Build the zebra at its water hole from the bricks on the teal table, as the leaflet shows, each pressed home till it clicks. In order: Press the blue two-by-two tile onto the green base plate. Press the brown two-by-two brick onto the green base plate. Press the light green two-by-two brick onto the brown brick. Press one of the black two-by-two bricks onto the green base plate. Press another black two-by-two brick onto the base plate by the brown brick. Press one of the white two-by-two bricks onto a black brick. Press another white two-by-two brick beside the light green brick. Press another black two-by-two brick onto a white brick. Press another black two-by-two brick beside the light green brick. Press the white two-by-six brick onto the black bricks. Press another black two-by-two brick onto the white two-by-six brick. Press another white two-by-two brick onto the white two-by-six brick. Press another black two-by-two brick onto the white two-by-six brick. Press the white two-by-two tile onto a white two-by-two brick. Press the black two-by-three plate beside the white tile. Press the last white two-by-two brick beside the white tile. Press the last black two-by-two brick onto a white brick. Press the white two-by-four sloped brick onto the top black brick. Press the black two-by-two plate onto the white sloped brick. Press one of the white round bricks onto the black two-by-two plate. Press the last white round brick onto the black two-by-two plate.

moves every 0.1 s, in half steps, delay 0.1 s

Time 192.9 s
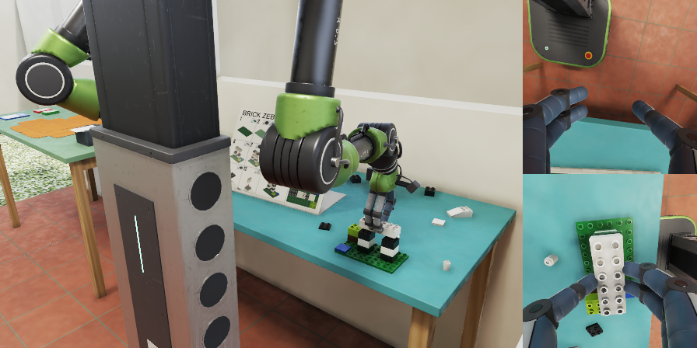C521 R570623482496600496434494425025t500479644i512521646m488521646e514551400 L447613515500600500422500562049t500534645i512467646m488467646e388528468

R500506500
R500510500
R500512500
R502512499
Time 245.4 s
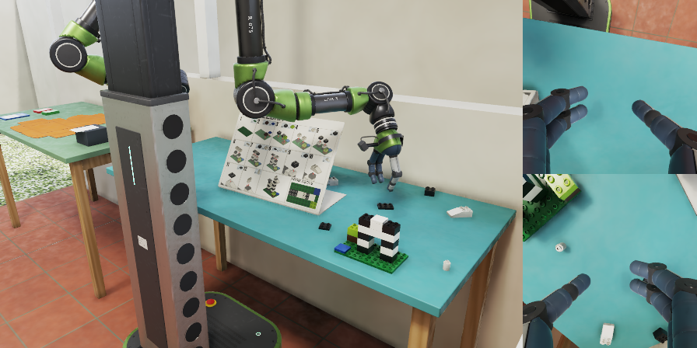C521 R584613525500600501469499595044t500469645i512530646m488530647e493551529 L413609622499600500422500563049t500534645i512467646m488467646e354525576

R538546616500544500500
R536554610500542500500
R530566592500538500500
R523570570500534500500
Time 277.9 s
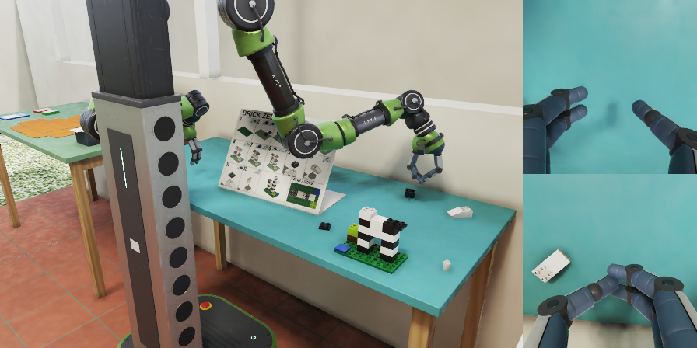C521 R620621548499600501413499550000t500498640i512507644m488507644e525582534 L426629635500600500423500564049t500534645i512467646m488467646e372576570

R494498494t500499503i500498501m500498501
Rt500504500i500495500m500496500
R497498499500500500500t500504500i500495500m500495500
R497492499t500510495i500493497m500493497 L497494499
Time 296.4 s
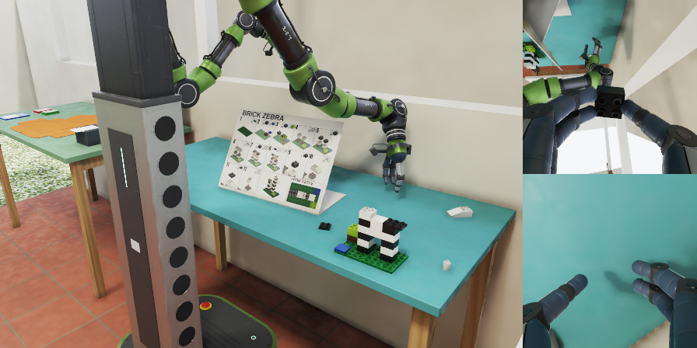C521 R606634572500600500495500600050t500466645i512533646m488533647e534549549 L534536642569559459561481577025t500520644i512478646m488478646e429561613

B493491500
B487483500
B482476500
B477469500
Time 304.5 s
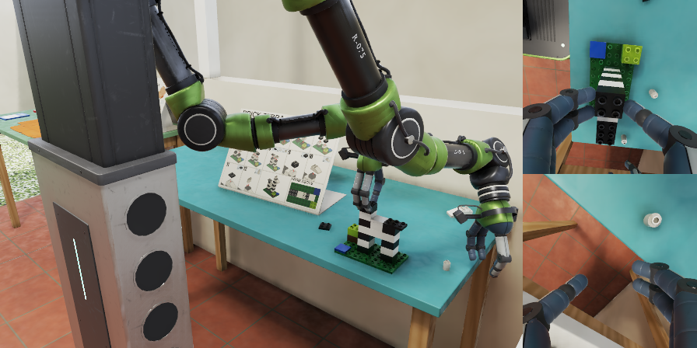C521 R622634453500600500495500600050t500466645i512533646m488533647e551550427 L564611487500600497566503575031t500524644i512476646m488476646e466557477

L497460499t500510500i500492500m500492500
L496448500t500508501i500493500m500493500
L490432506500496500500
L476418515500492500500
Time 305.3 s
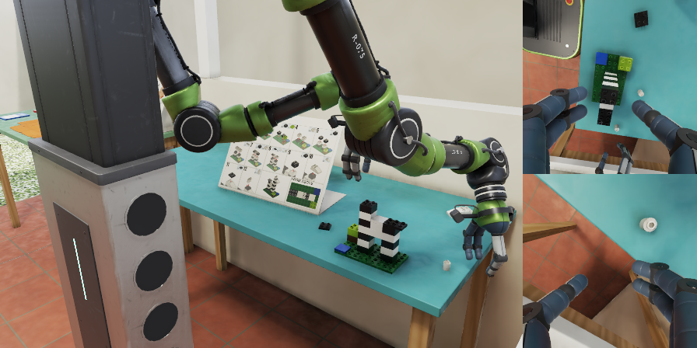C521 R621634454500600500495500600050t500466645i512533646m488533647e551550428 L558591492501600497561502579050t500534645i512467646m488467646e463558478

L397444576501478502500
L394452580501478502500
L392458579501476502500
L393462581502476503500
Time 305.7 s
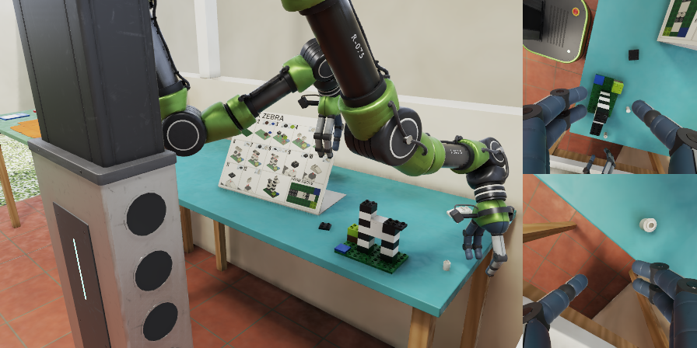C521 R621634454500600500495500600050t500466645i512533646m488533647e551550428 L539580506501600497549502587050t500534645i512467646m488467646e454561481

L391466582504476502500
L391468582504476502500
L388472581501476502500
L388472581501476502500
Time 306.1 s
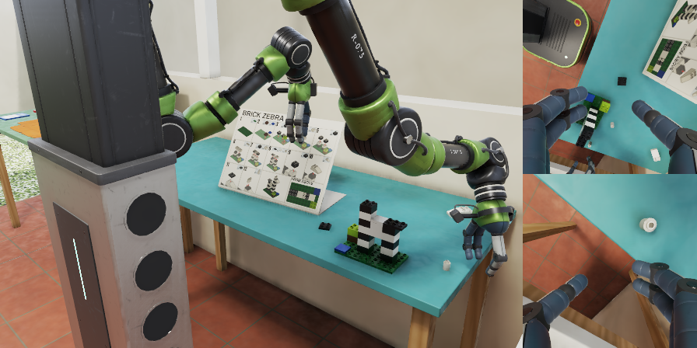C521 R621634454500600500495500600050t500466645i512533646m488533647e551550428 L521574520501600499537501593050t500534645i512467646m488467646e445563482

L389474583501478502500
L389476583502478503500
L391478582502478503500
L391482582504478502500
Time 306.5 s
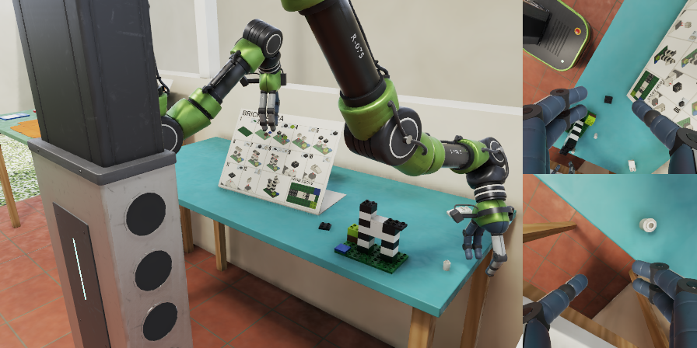C521 R621634454500600500495500600050t500466645i512533646m488533647e551550428 L503570534501600498524501597050t500534645i512467646m488467646e438564482

L396486579503480501500
L405494571503484501500
L428504554501488502500
L452512536501492502500
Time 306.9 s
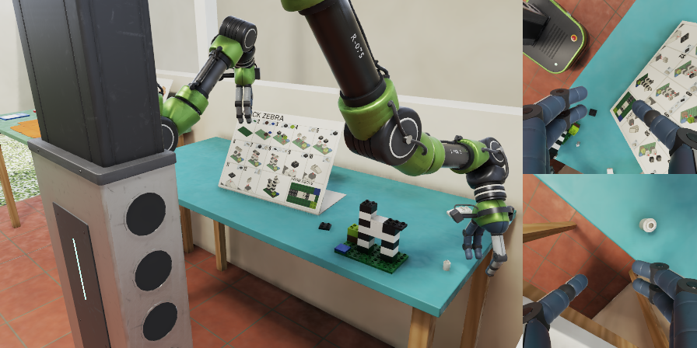C521 R621634454500600500495500600050t500466645i512533646m488533647e551550428 L486568547501600499513501599050t500534645i512467646m488467646e434564482

L476512518
hold
hold
hold
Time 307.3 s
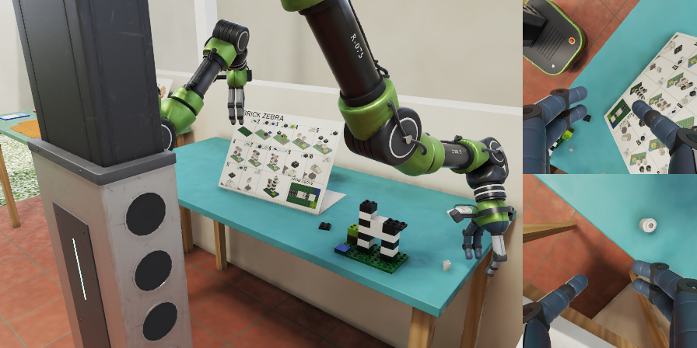C521 R621634454500600500495500600050t500466645i512533646m488533647e551550428 L482569550500600500511500599050t500534645i512467646m488467646e432564481

hold
B504502500
B511505500
B520509500
B528512501
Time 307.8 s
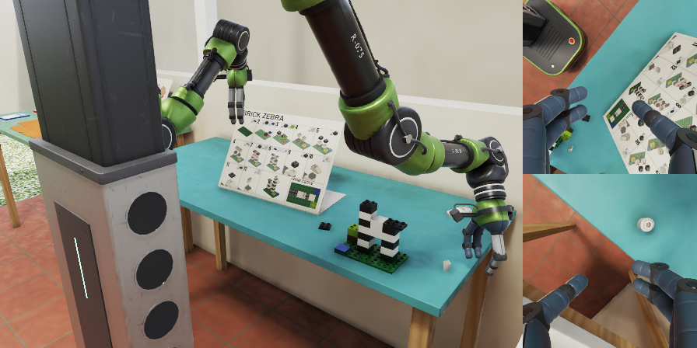C521 R621634455500600500495500600050t500466645i512533646m488533647e551550430 L482569551500600500510500599050t500534645i512467646m488467646e433564483

B536515501
B543518501
B548521500
B552523501
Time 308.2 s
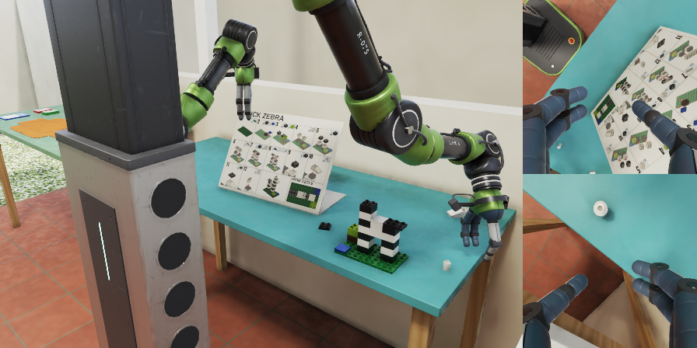C521 R626634468500600500495500600050t500466645i512533646m488533647e557550445 L487569564500600500510500599050t500534645i512467646m488467646e438564498

B555524501
B557524501
B558525501
B557525501
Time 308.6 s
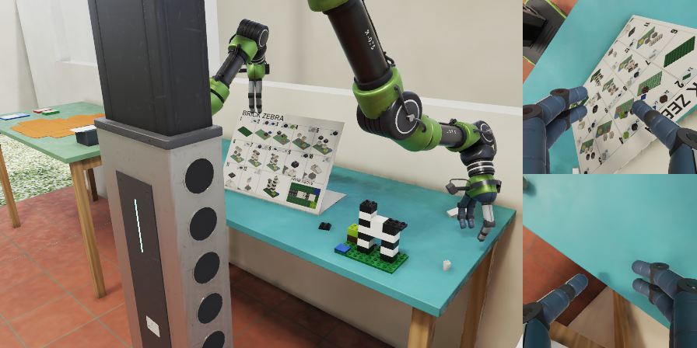C521 R634634492500600500495500600050t500466645i512533646m488533647e566550468 L495569587500600500510500599050t500534645i512467646m488467646e447564521

B556524501
B553522501
B549521501
B543519500
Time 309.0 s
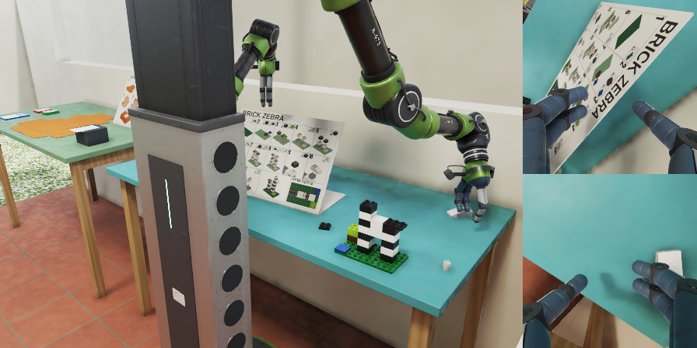C521 R644634520500600500495500600050t500466645i512533646m488533647e574550493 L505570615500600500510500600050t500534645i512467646m488467646e455564545

L497498495 B537516500
B530513501
B522510501
B514506500
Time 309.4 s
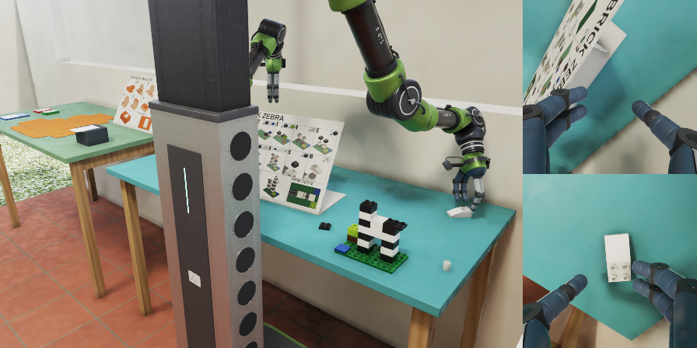C521 R650634537500600500494500600050t500466645i512533646m488533647e580551509 L510570631500600499510501600050t500534645i512467646m488467646e461564561

hold
hold
hold
R498496489 B500500500
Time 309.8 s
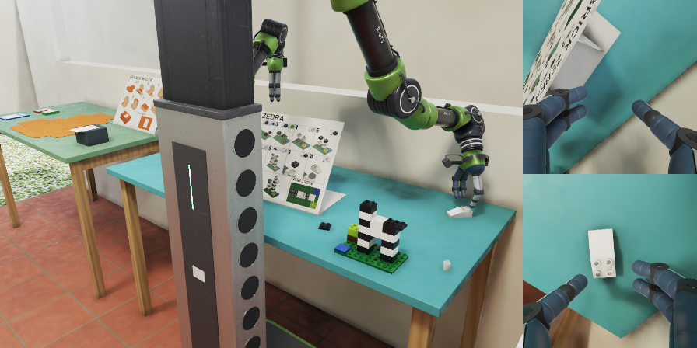C521 R651634540500600500494500600050t500466645i512533646m488533647e581551513 L511570635500600500510500600050t500534645i512467646m488467646e462564565

R498496485
R499496487500502500500
hold
hold
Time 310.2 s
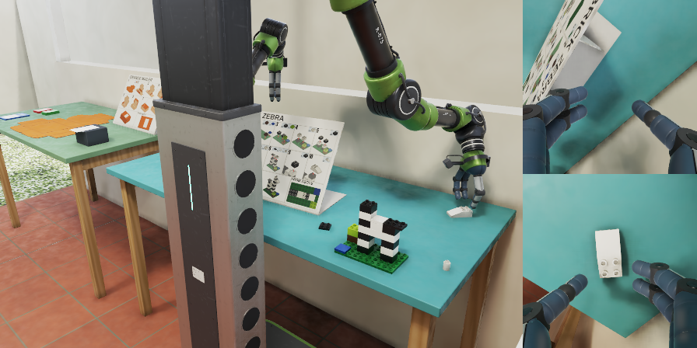C521 R651634538500600500494500600050t500466645i512533646m488533647e580551512 L511569634500600500510500600050t500534645i512467646m488467646e463564565

hold
hold
hold
R496512500t500504500i500495500m500495500
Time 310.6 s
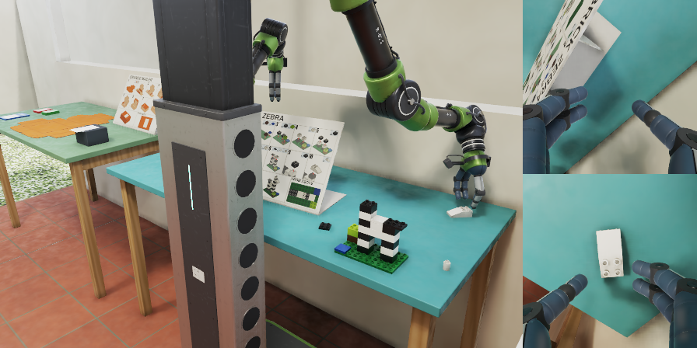C521 R651633537500600500495500600050t500466645i512533646m488533647e580551511 L511569634500600500510500600050t500534645i512467646m488467646e463564565

R496526500
R496540500t500504500i500495500m500495500
R497542499t500504500i500495500m500494500
R497530499t500504500i500495500m500495500
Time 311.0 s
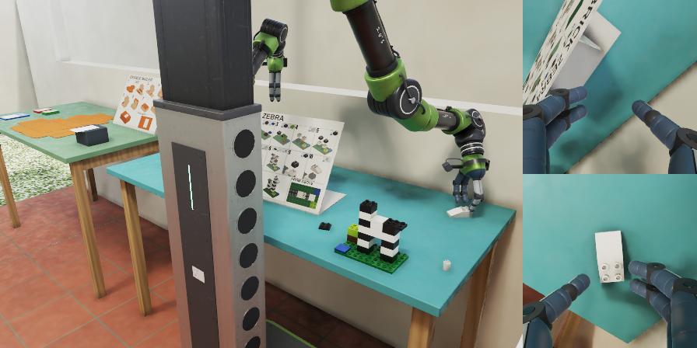C521 R651636538500600500495500600043t500469645i512529647m488529647e582550512 L512569634500600500510500600050t500534645i512467646m488467646e463564565

R497514499t500504500i500495500m500494500
Rt500504500i500495500m500494500
Rt500504500i500495500m500494500
Rt500504500i500495500m500494500
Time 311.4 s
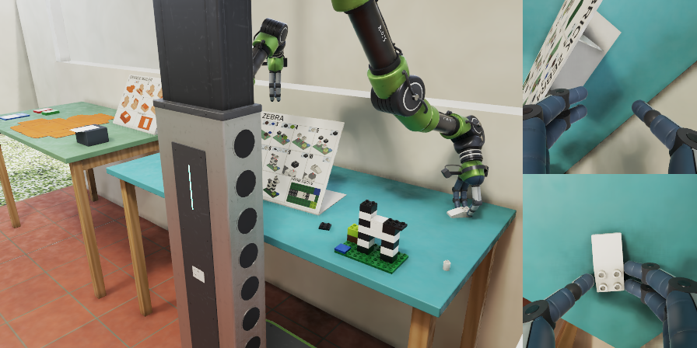C521 R651641538500600500495500600032t500474645i512523646m488522647e583549513 L512569634500600500510500600050t500534645i512467646m488467646e463564565

Rt500499500i500499500m500499500
Rt500512496i500492497m500491496
Rt500524490i500483493m500482492
Rt500532484i500476490m500475489
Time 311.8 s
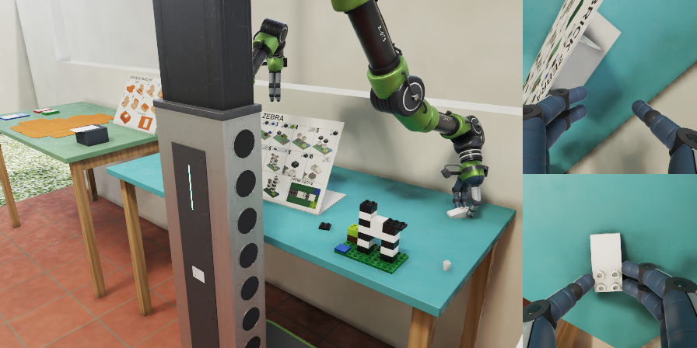C521 R651641538500600500495500600027t500476645i512520646m488519646e583549513 L511569634500600500510500600050t500534645i512467646m488467646e463564565

Rt500530485
R499492498t500529486i500476490
R499482498m500475489
R491472486502504499500t500528487
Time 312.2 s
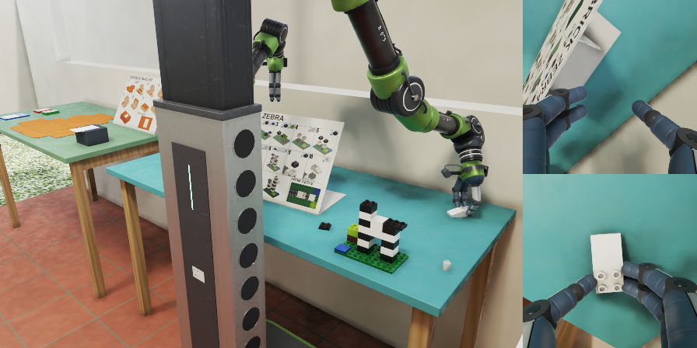C521 R651641538500600500495500600025t500478644i512520646m488520646e583549513 L512569634500600500510500600050t500534645i512467646m488467646e463564565

R478466464502512499500
R459468436503520501500
R444476408501528502500
R431486390503532501500
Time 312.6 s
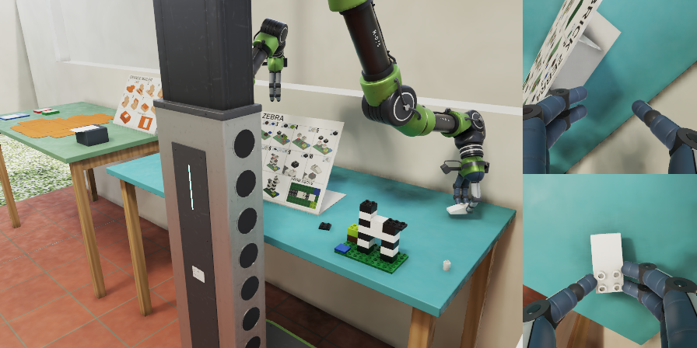C521 R647636531500600501503499600025t500478644i512520646m488519646e577554508 L512569635500600500510500600050t500534645i512467646m488467646e463564565

R425492382500536500500
R421494382502536499500
R419496383500536500500
R417496384502536499500
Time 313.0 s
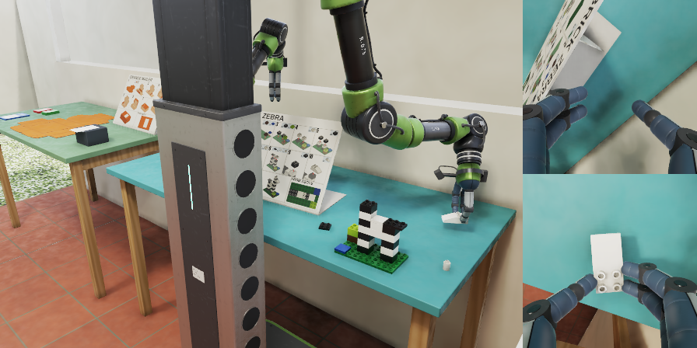C521 R635634512501600502523497597025t500478644i512520646m488519646e562561496 L511569634500600500510500600050t500534645i512467646m488467646e463564565

R417494384500534500500
R416490385500534500500
R415486388500532500500
R415480388500532500500
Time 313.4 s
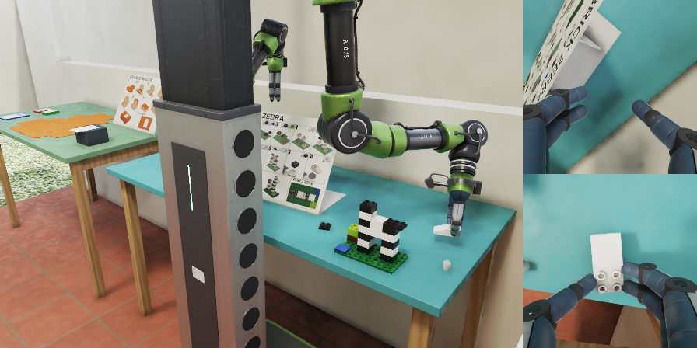C521 R622633494502600503540496592025t500478644i512520646m488519646e546564488 L511569634500600500510500600050t500534645i512467646m488467646e463564565

R416474390500530500500
R421468394500530500500
R428462404500526500500
R442462419500522500500
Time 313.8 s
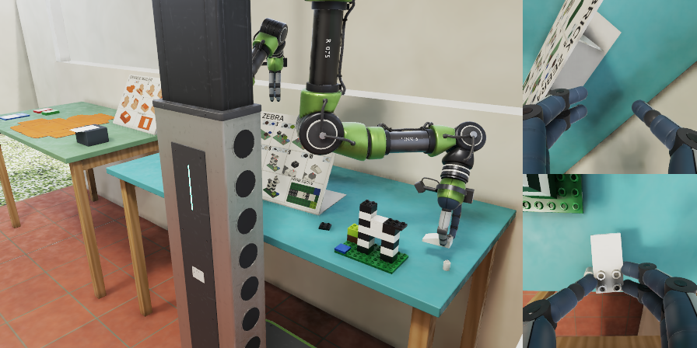C521 R607629473503600504558495581025t500478644i512520646m488519646e531564486 L511569634500600500510500600050t500534645i512467646m488467646e463564565

R459470438500514500500
R475480461498510501500
R487490480498504501500
hold
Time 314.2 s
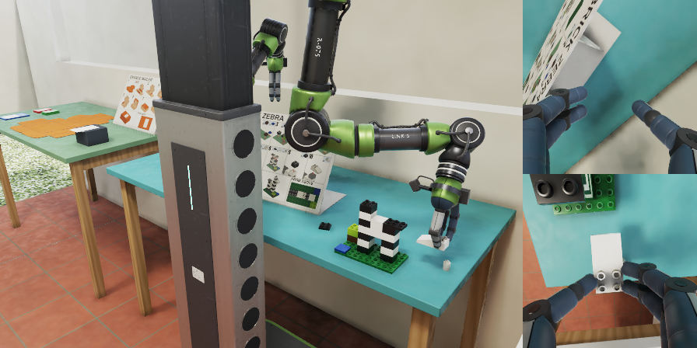C521 R600624463503600504565495576025t500478644i512520646m488519646e525563489 L511569634500600500510500600050t500534645i512467646m488467646e463564565

hold
hold
hold
R499490498e500492500 L497490499e500492500
R499476498e500476500 L499476498e500476500
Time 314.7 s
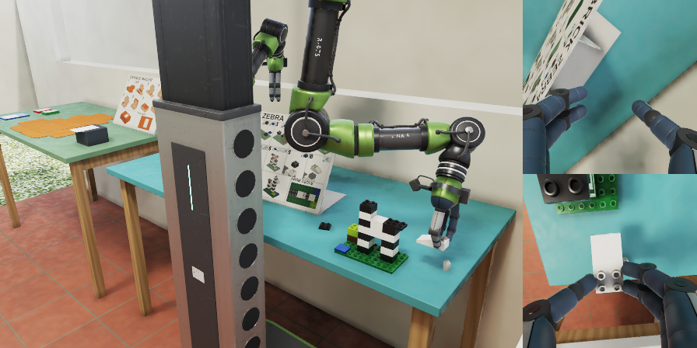C521 R600623463503600504565495576025t500478644i512520646m488519646e525563489 L511569634500600500510500600050t500534645i512467646m488467646e463564565

R499458498e500460500 L499456498e501460502
R499442498e500450500 L499442498e503450505
R499436498e500448500 L497436499e506448506
R499438498e500448500 L497438499e505448504
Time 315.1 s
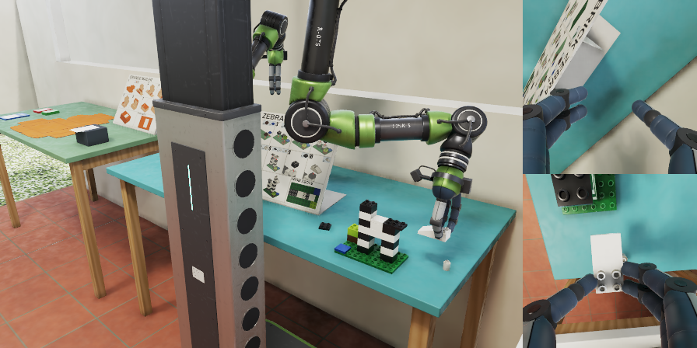C521 R600616463503600504565495576025t500478644i512520646m488519646e525557489 L512562634500600500510500600050t500534645i512467646m488467646e463559566

R498444501e500448500 L497444499e501448502
R498448501e500448500 L499446498e500448500
R497448499e500448500 L499448498e500448500
R499450498e500448500 L499450498e499448498
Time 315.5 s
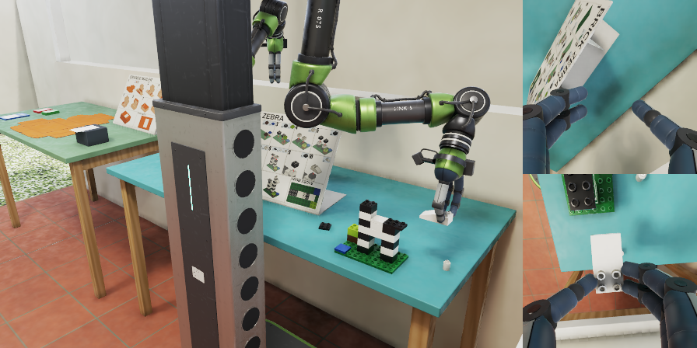C521 R600606463503600504565495576025t500478644i512520646m488519646e525548489 L512552635500600500510500600050t500534645i512467646m488467646e464550566

R499452498e500448500 L497454499e497448495
R499464498e500450500 L496464498e493452493
Rt500528488i500475489m500474489
hold
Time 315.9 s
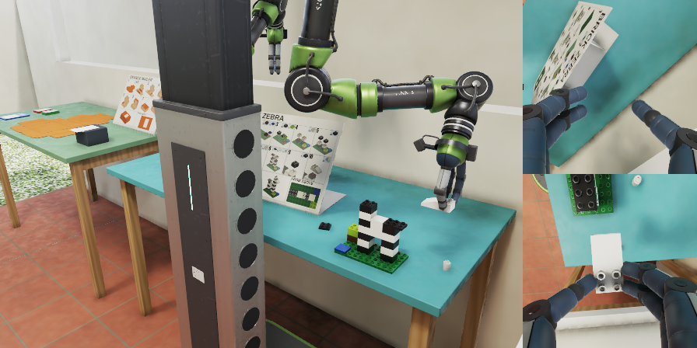C521 R600599463503600504565495576025t500478644i512520646m488519646e525540489 L512545635500600500510500600050t500534645i512467646m488467646e463541566

hold
hold
B500501500
B500509500
B500522500
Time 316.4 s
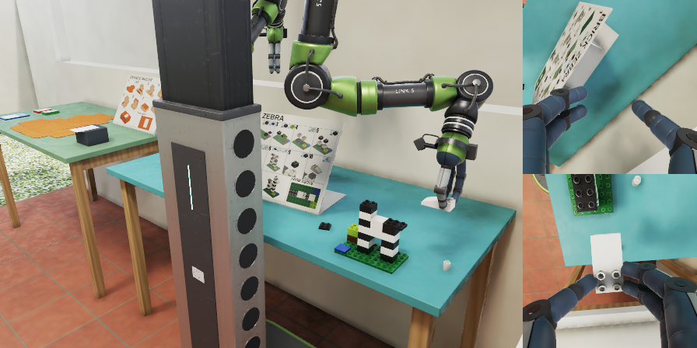C521 R600599463503600504565495576025t500478644i512520646m488519646e525538489 L511545634500600500510500600050t500534645i512467646m488467646e463539565

B500537500
B499548500
B499556500
L492500505 B499558500
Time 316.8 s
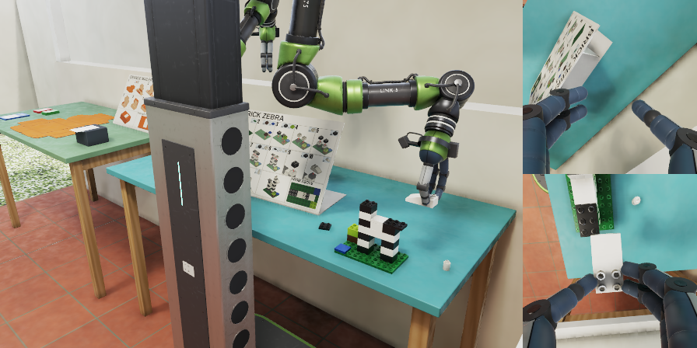C521 R591599471502600504565495576025t500478644i512520646m488519646e514538498 L502544643500600500510500600050t500534645i512467646m488467646e453539574

R499498498 B499556500
B499549500
B500538500
B500524500
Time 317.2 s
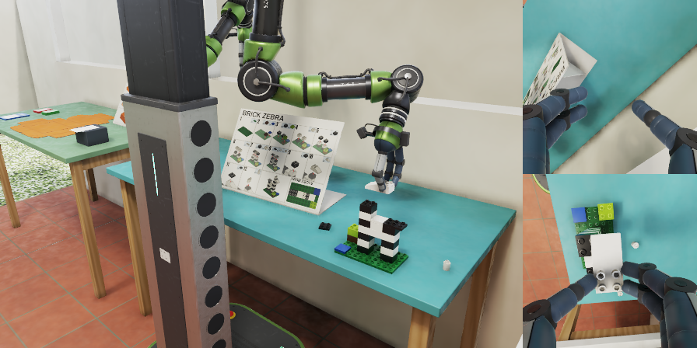C521 R572598489503600503565495576025t500478644i512520646m488519646e498538514 L483545660500600499510501600050t500534645i512467646m488467646e435539590

hold
hold
hold
hold
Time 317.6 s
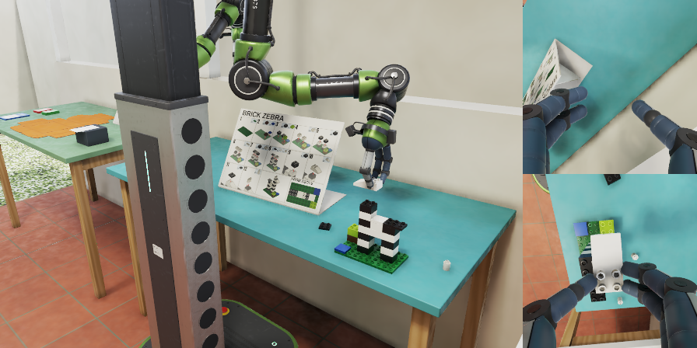C521 R568598492503600503565495576025t500478644i512520646m488519646e494538518 L479545664500600500510500600050t500534645i512467646m488467646e431539594

hold
hold
hold
hold
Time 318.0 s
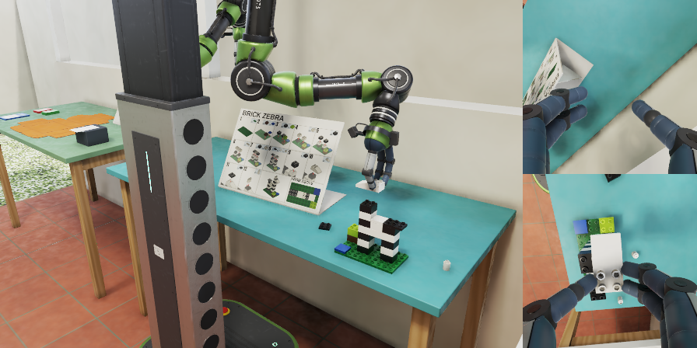C521 R568599492503600504565495576025t500478644i512520646m488519646e493538518 L480544663500600500510500600050t500534645i512467646m488467646e431539594

hold
hold
R491510486
R482518478500498500500
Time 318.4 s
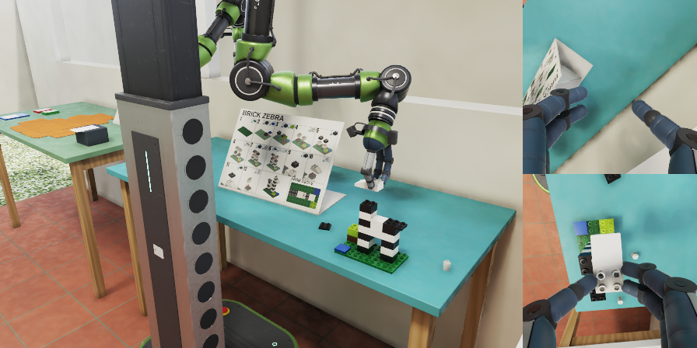C521 R568598492503600504565495576025t500478644i512520646m488519646e493538518 L480545664500600500510500600050t500534645i512467646m488467646e431539594

R475524471
R475524471498496501500
R482516478
hold
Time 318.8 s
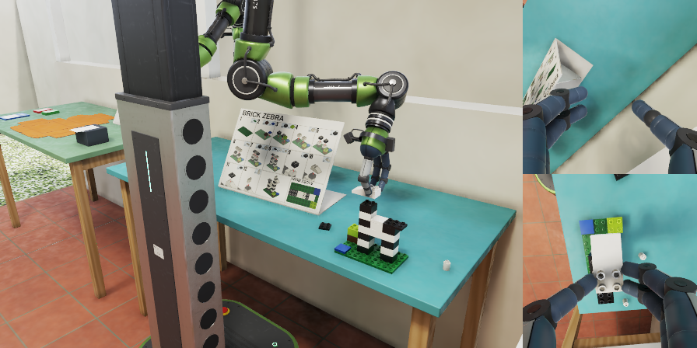C521 R566602489503600504564495576025t500478644i512520646m488519646e492538520 L480544663500600500510500600050t500534645i512467646m488467646e431539594

R497502495
hold
hold
Rt500527488m500474488
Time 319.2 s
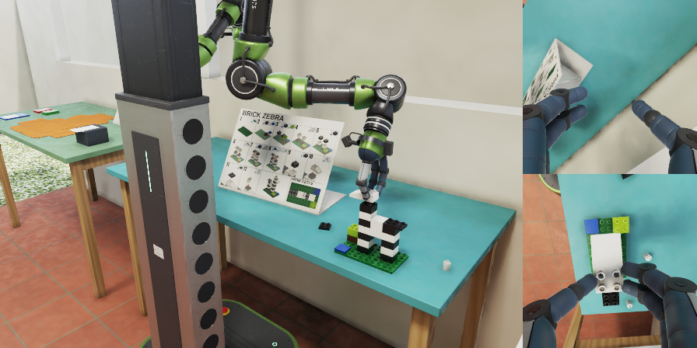C521 R564603487502600503564496577025t500478644i512520646m488519646e491537520 L480544663500600500510500600050t500534645i512467646m488467646e431539594

R497502499
R496508500502500499500
R496512500
R497514499
R497510499
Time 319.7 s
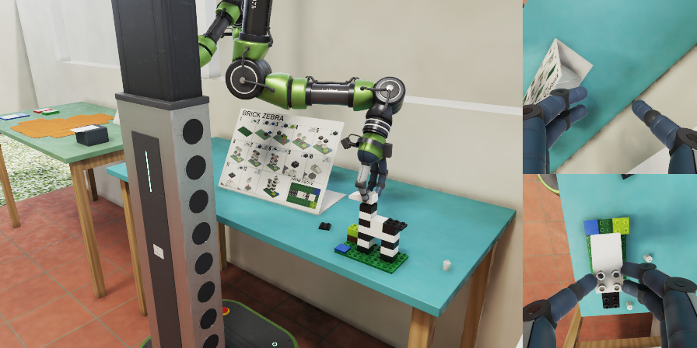C521 R564605487502600504564496577025t500478644i512520646m488519646e491537520 L480544664500600500510500600050t500534645i512467646m488467646e431539594

hold
R497502499
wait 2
R499506498
R499510498
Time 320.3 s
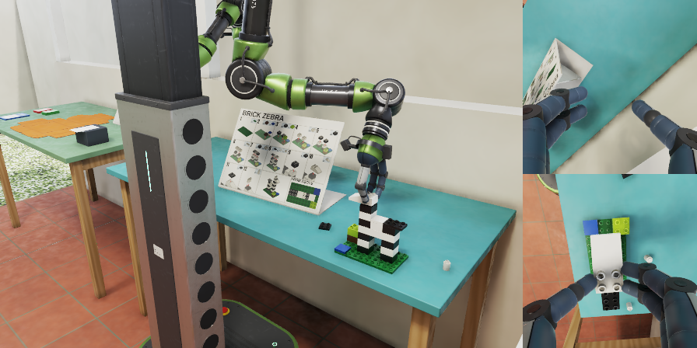C521 R564606487502600504564496577025t500478644i512520646m488519646e491537520 L480545664500600500510500600050t500534645i512467646m488467646e431539594

R497514499
R497518499
R497518499
R499518498
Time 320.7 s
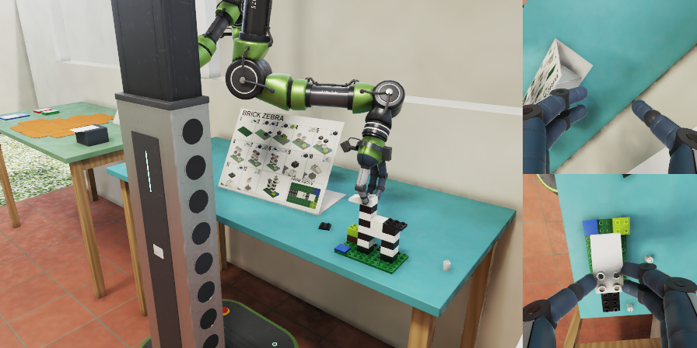C521 R564607487503600503564496577025t500478644i512520646m488519646e491537520 L480545664500600500510500600050t500534645i512467646m488467646e431539594

R497520499
R497518499t500529487i500477491m500476490
R497510499
R499502498
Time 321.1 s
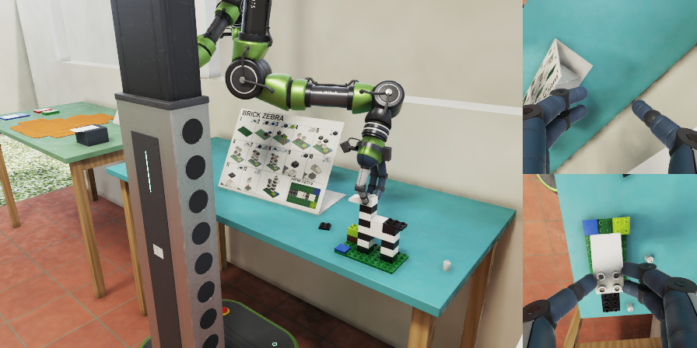C521 R564607487503600503564496577025t500478643i512520646m488519646e491537520 L479545664500600500510500600050t500534645i512467646m488467646e431539594

R499500498
hold
hold
hold
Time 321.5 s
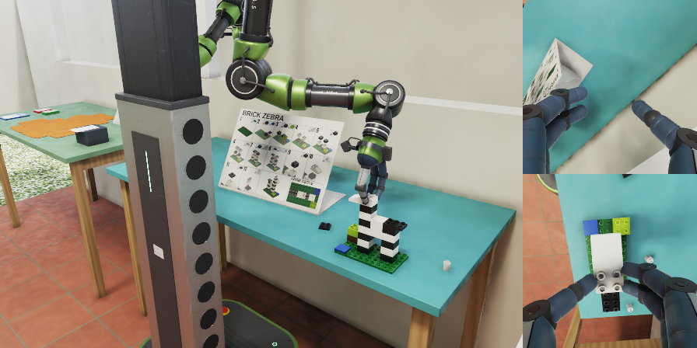C521 R564606487502600504564496577025t500478643i512520646m488520646e491538520 L480545664500600500510500600050t500534645i512467646m488467646e431539594

R497500499t500515495i500487496m500487496
Rt500499500i500499500m500499500
Rt500499500i500501500m500501500
R499498498t500498500i500502500m500502500
R499488498t500497500i500503500m500503500
R499476498t500495501i500507500m500508500
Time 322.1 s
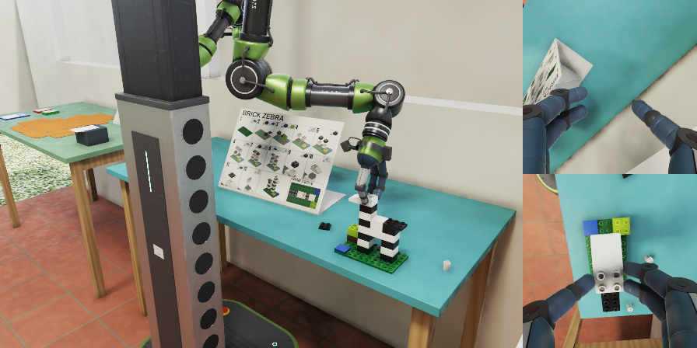C521 R564606487502600504564496577030t500475644i512522646m488522647e491537520 L480544664500600500510500600050t500534645i512467646m488467646e431539594

R497462499t500493501
R497456499t500496501
R499464498t500499501
R499480498t500500501i500501500
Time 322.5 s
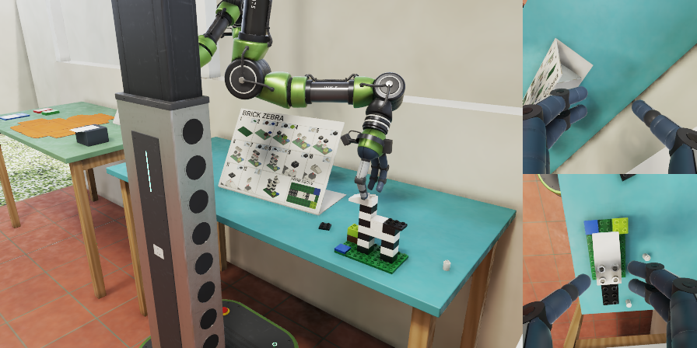C521 R564601487502600504564496577042t500469645i512528646m488529647e490537520 L480544664500600500510500600050t500534645i512467646m488467646e431539594

hold
hold
hold
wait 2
B494497500
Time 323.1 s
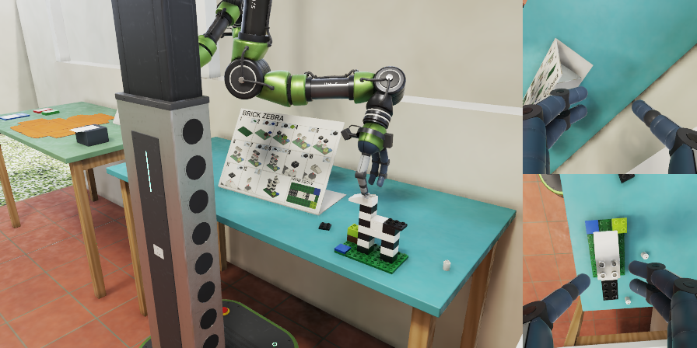C521 R564599487502600504564496577043t500469646i512529646m488530647e490537520 L480544664500600500510500600050t500534645i512467646m488467646e431539594

B483491500
B470485500
B459480501
B450475501
